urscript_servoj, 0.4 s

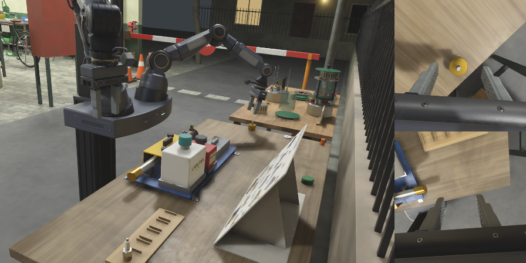R joints 38 11 -3 82 -15 73 -28, 351 -538 337, 0 0 -100, -17 -99 0, 48. L joints 41 52 15 61 -28 72 -161, 482 499 116, -16 -13 -98, -64 77 0, 67. Torso joints 581. Base. Camera 877 -1170 592, -37 86 -35, 91 41 7
servoj([0.6604, 0.2006, -0.0550, 1.4328, -0.2586, 1.2813, -0.4947]) # right
rq_move(144) # right
servoj([0.7240, 0.9023, 0.2544, 1.0620, -0.4944, 1.2541, -2.8128]) # left
rq_move(99) # left
set_torso([0.581])
set_base([0.000, 0.000, 0.0000])

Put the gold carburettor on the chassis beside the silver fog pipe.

servoj([0.7382, 0.9653, 0.2428, 1.0121, -0.4863, 1.2293, -2.7871]) # left
set_base([0.000, 0.000, -0.0004])
